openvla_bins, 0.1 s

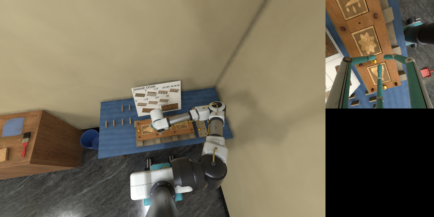R -36 170 1145, 0 43 90, -64 70 -33, 29, tips 0 -21 199, 18 10 200, -18 10 200. Base. Camera 1233, 0 -43 -90

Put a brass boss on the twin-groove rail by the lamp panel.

137 125 130 130 133 134 42 128 128 128 128 128 128 128 128 128 128 128 128
